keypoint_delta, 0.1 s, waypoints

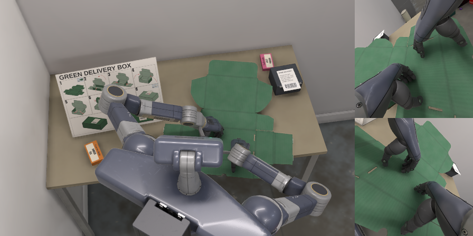R 158 1719 890, 0 100 -6, 15 6 99, 96, tips 15 -12 123, 22 106 124, 4 107 125, -13 107 122, -28 104 102. L 62 1719 984, -10 99 -4, -92 -11 -38, 50, tips 15 -13 124, 20 -78 124, 4 -80 125, -12 -81 122, -27 -83 109. Base. Camera 2539, -4 84 54, 100 5 0

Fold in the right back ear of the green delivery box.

R500508503499494489496504489t500504501i499498501m502494502r500498500l500498501 L500509500489496497497501500t500500500i500496500m500499501l500499500 B500501500
